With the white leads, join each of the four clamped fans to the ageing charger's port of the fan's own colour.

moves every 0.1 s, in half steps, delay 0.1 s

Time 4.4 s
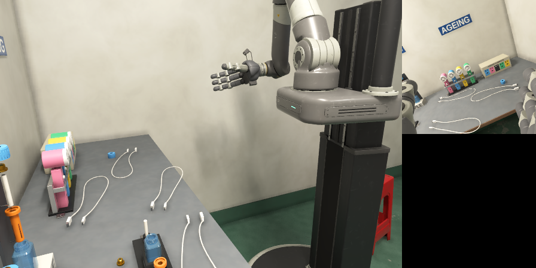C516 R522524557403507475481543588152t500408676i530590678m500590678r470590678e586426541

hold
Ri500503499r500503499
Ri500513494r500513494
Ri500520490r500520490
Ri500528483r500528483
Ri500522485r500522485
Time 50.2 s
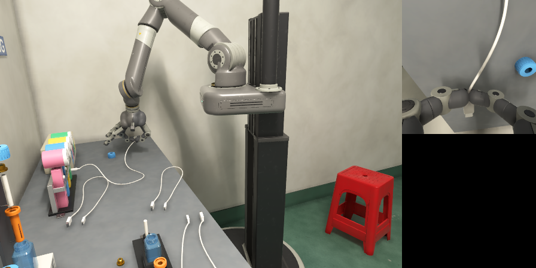C516 R416596563484592535403493475000t500488658i530626655m500509661r470626655e463446572

R453478483510440508500e510492501
R450484490507440507500e515496516
R449490495503438505500e519502528
R447494499501438504500e524506537
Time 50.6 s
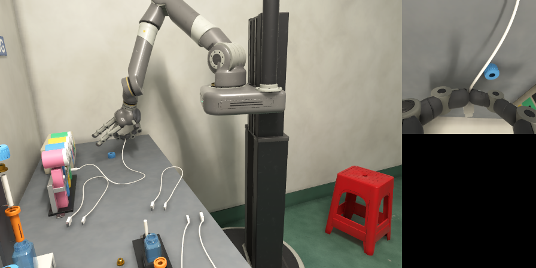C516 R404592559465589528426491433000t500488658i530626655m500509661r470626655e465445574

R445498503498438504500e524510540
R444500506497438502500e519512536
R440504511496438501500
R439508513493442497500
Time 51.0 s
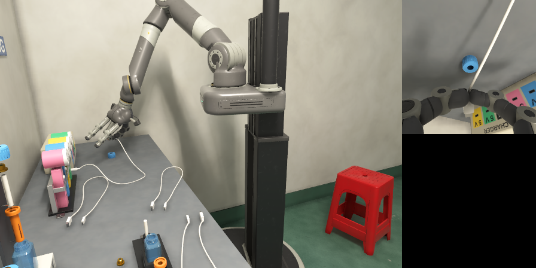C516 R393592559456589510460490409000t500488658i530626655m500509661r470626655e468446579

R448510512495452496500
R456506510497464495500
R461504509497468495500
R456504510498468494500e453514440
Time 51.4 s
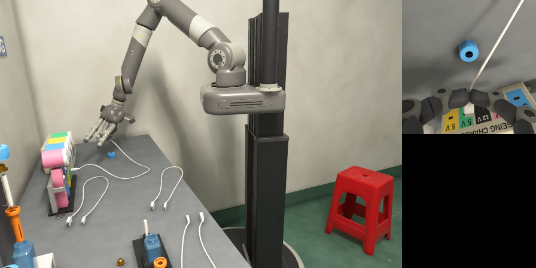C516 R381594561459591490496488401000t500488658i530626655m500509661r470626655e459445566

R449514517500462488500e447536451
R442520521500458486500e439554458
R438524522501460483500e441568472
R439528523504464481500e447582492
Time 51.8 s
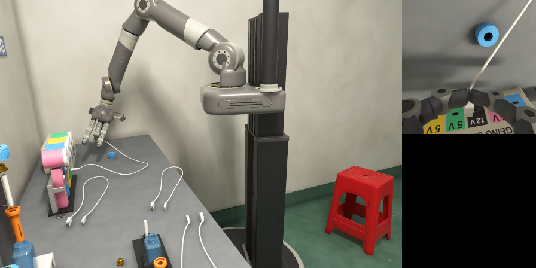C516 R369598565474594480525487404000t500488658i530626655m500509661r470626655e447457557

R443530526507472481500e453586502
R451526527506486484500
R463520520505496490500
R481510508504500495500
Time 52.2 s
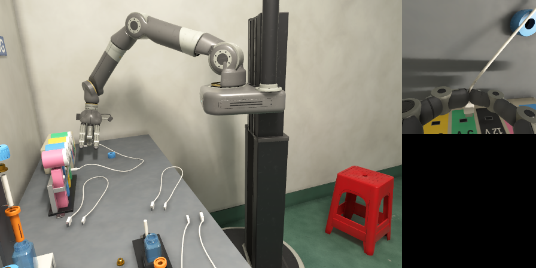C516 R359604571489598481536486408000t500488658i530626655m500509661r470626655e438474557

hold
R500498500
hold
hold
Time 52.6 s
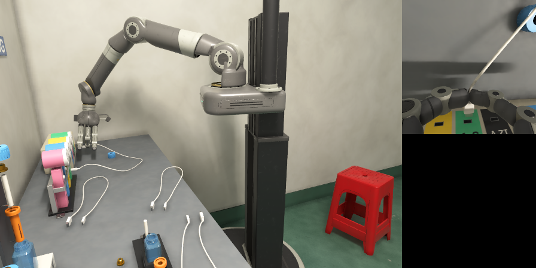C516 R358604571489598482536487408000t500488658i530626655m500509661r470626655e438475556

R494500499497500499500
R488500496494500499500
R485502495
R487500494
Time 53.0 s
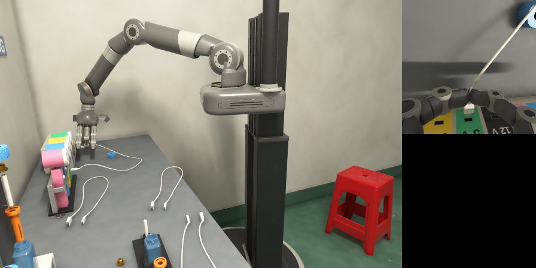C516 R356605570490597480536484408000t500488658i530626655m500509661r470626655e437477557

R491500494
R493502497
hold
R497500499
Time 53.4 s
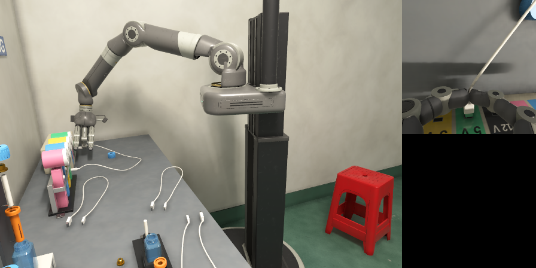C516 R355605570490597480536484408000t500488658i530626655m500509661r470626655e436479556

R496498498
R496496498
R497496499498498501500
R498494497
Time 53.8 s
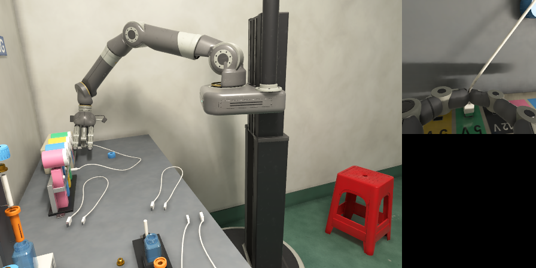C516 R354604569490597479536484408000t500488657i530626655m500509661r470626655e436479556

hold
hold
hold
R496498498499498503500
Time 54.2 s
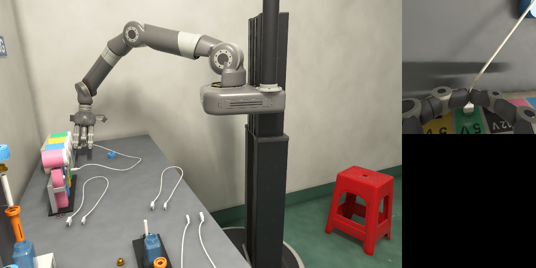C516 R354604569490597479536484408000t500488658i530626655m500509661r470626655e436479556

R492498495
R487496492498496504500
R483496489497494507500
R481494489
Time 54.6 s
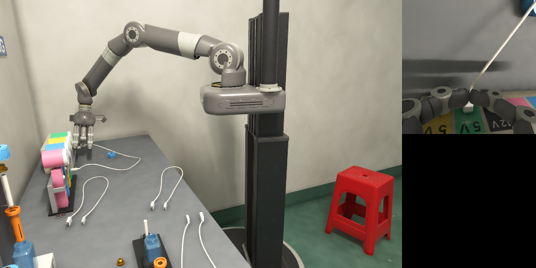C516 R353604569488597478539484409000t500488658i530626655m500509661r470626655e437479557

R480494487
hold
Ri500499501
hold
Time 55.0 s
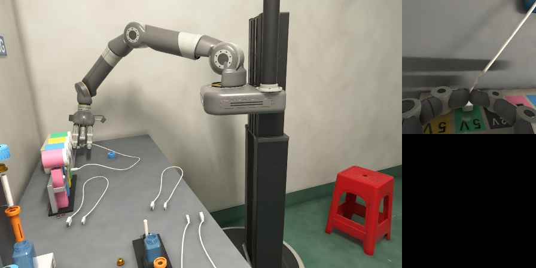C516 R352604568487597477540484410000t500488658i530625656m500509661r470626655e437480557

hold
R482494488
R478494485
R479494483
R481492482
hold
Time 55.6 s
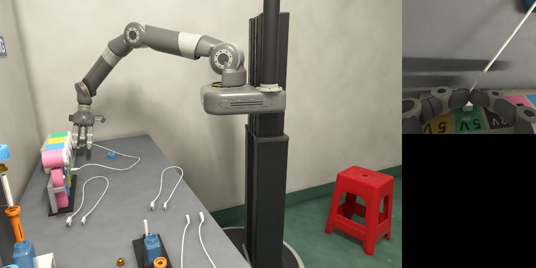C516 R352604568487597477539484409000t500488658i530625656m500509661r470626655e436479557

hold
R485496488
R490498492
R498500497
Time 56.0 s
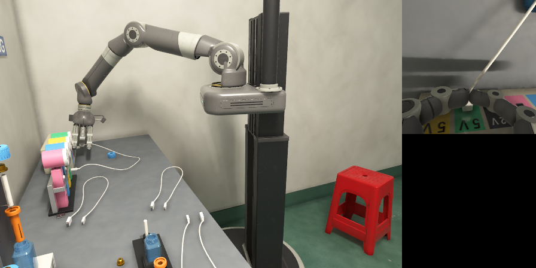C516 R352604568487597477539484409000t500488658i530625656m500509661r470626655e437479557

R504500502
hold
R504500502
hold
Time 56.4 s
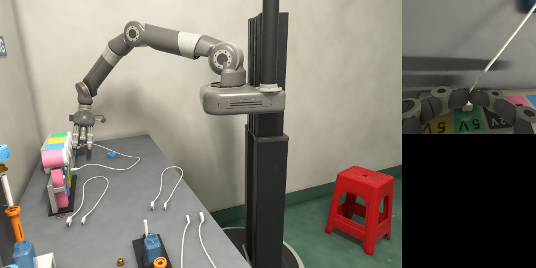C516 R352604568487596477540484410000t500488658i530625656m500509661r470626655e437479558

R504500502
hold
hold
Rt500497500i500500501m500505499r500498501
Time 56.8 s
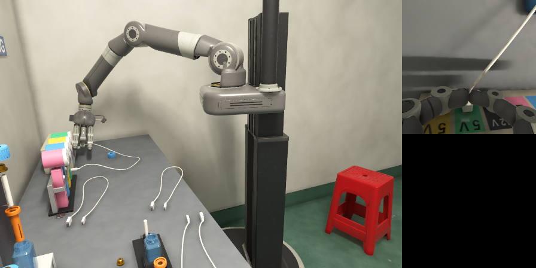C516 R352604569487596477540484410000t500488658i530625656m500508661r470626655e437479558

R503500501t500496500m500506499
R502500499m500507499r500499501
Rt500497500m500504500
R500496500t500499500m500500501
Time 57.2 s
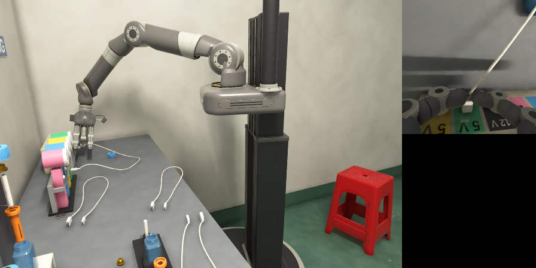C516 R353604569487596477540484410007t500484658i530625657m500515659r470625656e437479558

R504490502t500501500
R513484506t500501500
R527482511m500499500
R539482515e525462527
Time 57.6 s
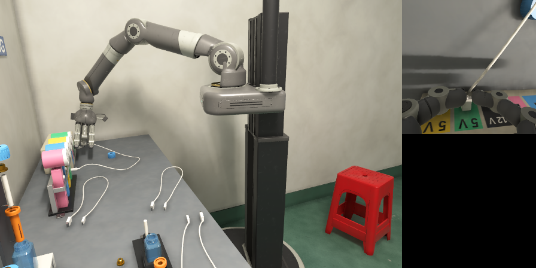C516 R356601570487596477540484410005t500485658i530625657m500513660r470625657e439474559

R551486519e533460543
R548490519e530466535
R527494509e515482516
hold
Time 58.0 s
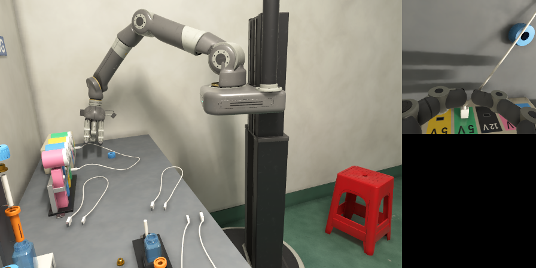C516 R365599573486596477540484410005t500485658i530625657m500513660r470625657e445467566

hold
hold
hold
R527494490496502505500e527472523
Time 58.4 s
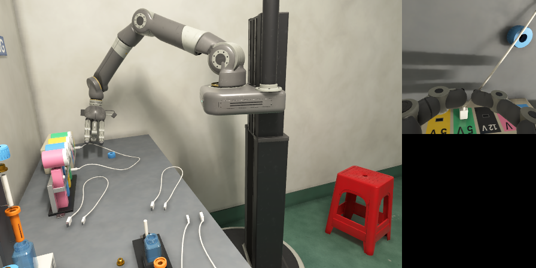C516 R365599573487596477540484410005t500485658i530625657m500513660r470625657e445467566

R556486476495506510500e557446551
R574478456494510516500e573432553
R579478434493512519500e575436544
R574482416492512517500e565448534
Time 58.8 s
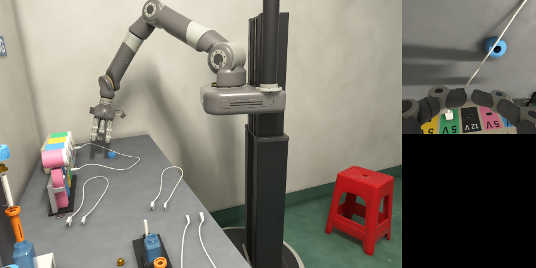C516 R379595564474593475536485408005t500485658i530625657m500513660r470625657e459454576

R566486407493512514500e549460520
R560490401495512510500e531470504
R554492396495512508500
R547494393497510507500
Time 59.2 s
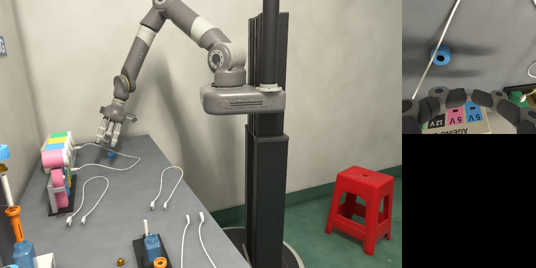C516 R392592542463589474528484405005t500485658i530625657m500513660r470625657e466446577

R543496393499510506500
R537498392499510503500
R533498390498510501500
R532500388498510501500e468496440
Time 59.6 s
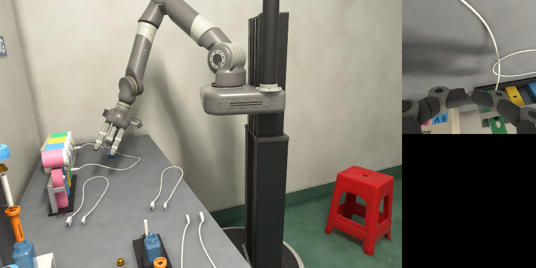C516 R401591518459588477520484403005t500485658i530625657m500513660r470625657e462443566

R529500388500510500500e465500432
R524502386500508500500e462502420
R521504386500508500500e462502410
R519506387499508498500e468506404
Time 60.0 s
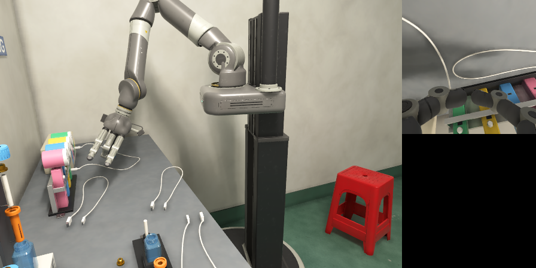C516 R406592493457588480513484402005t500485658i530625657m500513660r470625657e454443549

R516506386501510497500e473508400
R513508384501510497500
R510510384500508500500
R505512384500508500500e486522402
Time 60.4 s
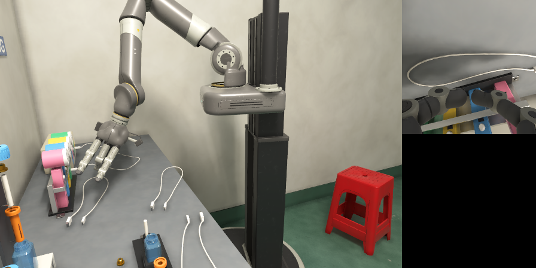C516 R410594467457589483506484401005t500485658i530625657m500513660r470625657e449446526

R500512387499508498500e489526409
R494516389499508498500e491532413
R490518390500506500500e493538416
R485522400500504500500e493542428
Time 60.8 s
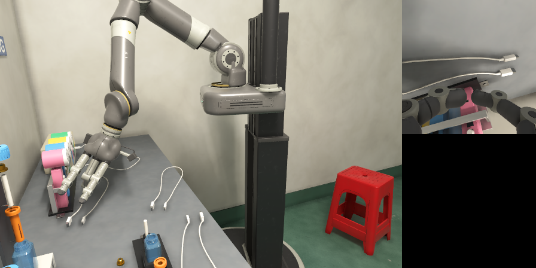C516 R409598442457589486499484401005t500485658i530625657m500513660r470625657e447453506

R480522415499504498500e491544442
R478520438e491538461
R480516455e492530474
R489508479
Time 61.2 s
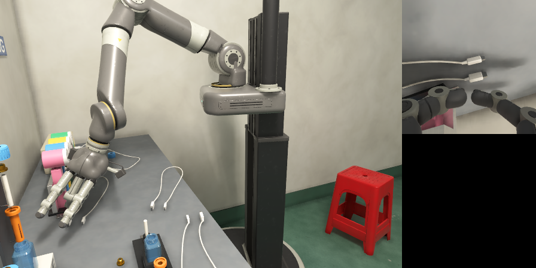C516 R405603427457589487497484401005t500485658i530625657m500513660r470625657e445462495

R496500493
hold
hold
R499514503
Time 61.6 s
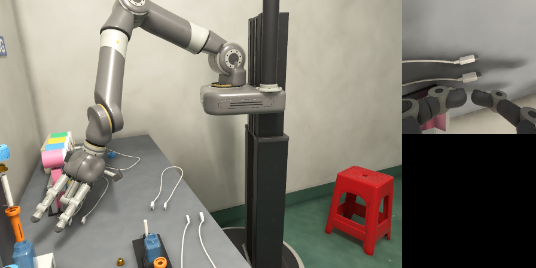C516 R404603426457589487497484401005t500485658i530625657m500513660r470625657e445462495

R499530506
R499536506
R497532502
R498532501
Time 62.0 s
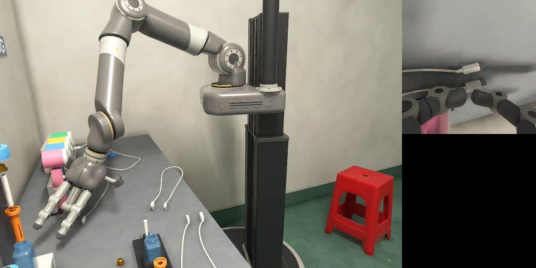C516 R404610427457589487497484401005t500485658i530625657m500513660r470625657e443468493

R503530501
R516520502e493516500
R525512502
R539504498
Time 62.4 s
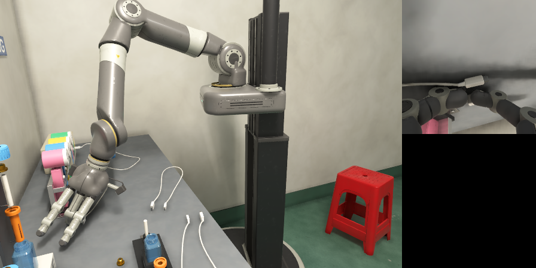C516 R406613427457589486497484401003t500486657i530625657m500513660r470625657e442470493

R550504496
R552504495t500498502
R551504498
R549504499t500497503e505498492
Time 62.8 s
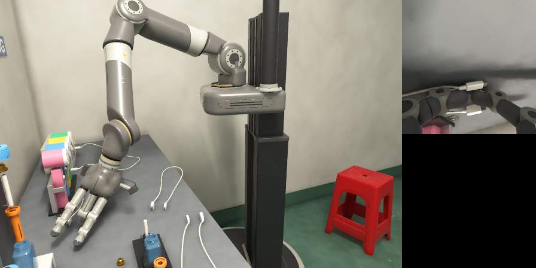C516 R416613427457589486497484401003t500486657i530625657m500513660r470625657e444469490

R551504498e505500492
R551504498e505500490
R548502497t500496503e507498486
R526492500
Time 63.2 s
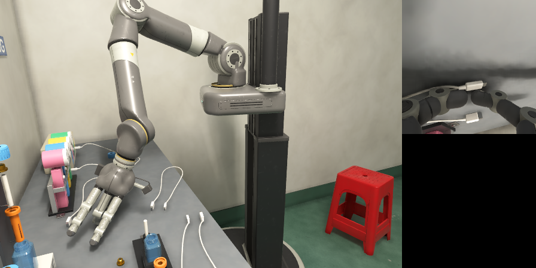C516 R426613426457589486498484401004t500486657i530625657m500513660r470625657e446468488

R503482501
R496484501t500499500
Rt500501499
hold
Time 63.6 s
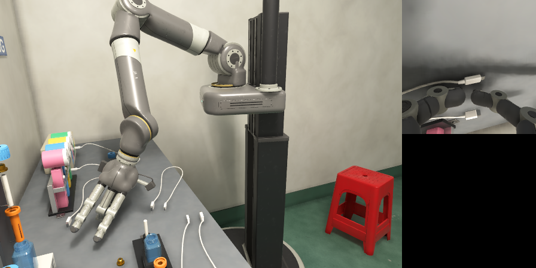C516 R427611426457589486497484401006t500483659i530625657m500513660r470625657e447465488

Rt500502499
hold
R500498500
hold
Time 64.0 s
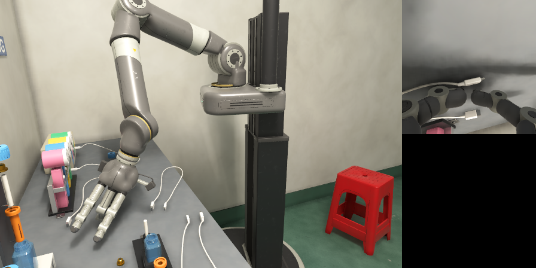C516 R427611426457589486497484401005t500484658i530625657m500513660r470625657e447465488

R500500500
hold
hold
hold
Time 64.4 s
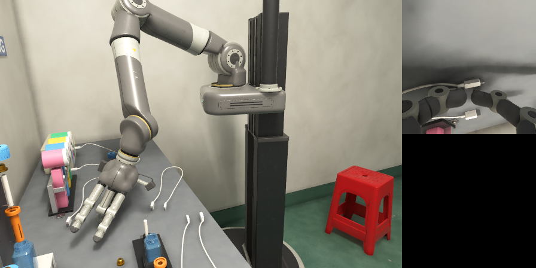C516 R426611426457589486497484401005t500485658i530625657m500513660r470625657e447465488

R478478500501512502500
R452458500501524504500
R422454498501538504500e511484498
R399460499501548502500e499504496
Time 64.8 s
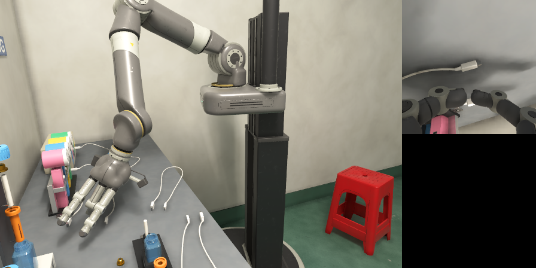C516 R417604426453588494481484403005t500485658i530625657m500513660r470625657e449462487

R394476498500548500500e491522494
R405492498499542498500e484536494
R429506501498530497500
R451514501498518497500
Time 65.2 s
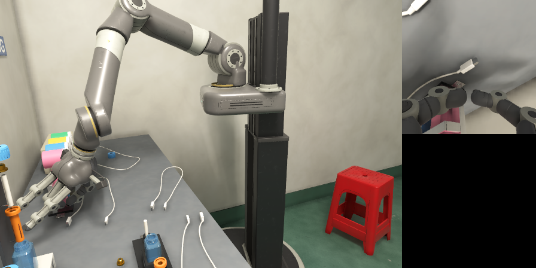C516 R396601426456589509451484414005t500485658i530625657m500513660r470625657e446469487

R475512502
hold
hold
hold
